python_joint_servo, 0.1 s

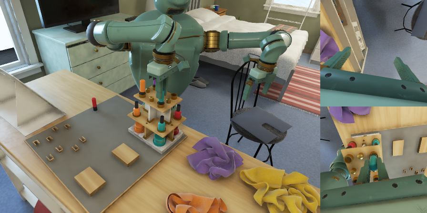R joints 128 14 -92 68 -116 126 -39, 583 -76 251, 0 0 -100, 76 -65 0, 17. L joints 132 67 -103 110 145 -120 107, 477 344 174, 0 0 -100, -38 92 0, 110. Torso joints 200. Camera 1190 -161 634, -81 11 -58, 10 99 5
right.servo_j([2.226, 0.248, -1.612, 1.182, -2.019, 2.206, -0.688])
right.gripper.move(0.017)
left.servo_j([2.299, 1.163, -1.800, 1.915, 2.530, -2.101, 1.860])
left.gripper.move(0.110)
torso.move(0.200)

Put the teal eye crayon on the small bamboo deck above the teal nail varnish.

right.servo_j([2.225, 0.249, -1.612, 1.185, -2.019, 2.205, -0.687])
right.gripper.move(0.033)
